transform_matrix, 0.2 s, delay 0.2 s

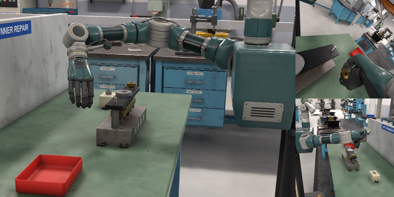R 557 -5 121, -2 0 -100, -44 90 1, 22, tips 14 29 124, 21 64 125, 4 67 125, -12 61 122, -28 63 109. Base. Camera 170 1202 450, 15 -96 -24, -99 -16 2
matrix: -0.897 -0.441 -0.016 0.557 -0.441 0.898 0.001 -0.005 0.014 0.008 -1.000 0.121; gripper: 0.022; thumb: 0.014 0.029 0.124; index: 0.021 0.064 0.125; middle: 0.004 0.067 0.125; ring: -0.012 0.061 0.122; little: -0.028 0.063 0.109
base: 0.000 0.000 0.000

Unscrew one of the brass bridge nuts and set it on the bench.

matrix: -0.935 0.356 -0.001 0.584 0.356 0.935 0.002 -0.008 0.002 0.002 -1.000 0.088; gripper: 0.007; thumb: 0.015 0.047 0.119; index: 0.021 0.055 0.122; middle: 0.004 0.059 0.122
